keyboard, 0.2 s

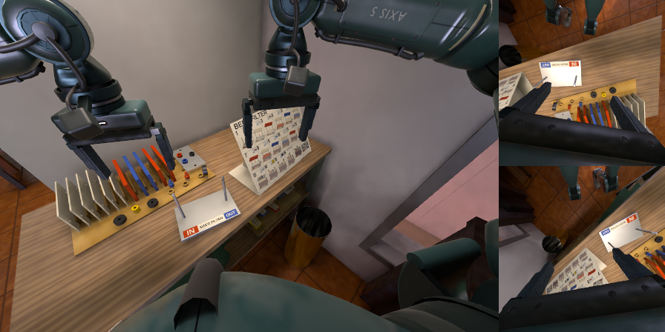R 57 191 301, 0 100 0, -98 0 -21, 110. L -217 219 239, 0 100 0, -98 0 -21, 110. Base. Camera 503, 0 67 74, 100 0 0

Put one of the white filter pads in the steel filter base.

B 3 -2 0.0
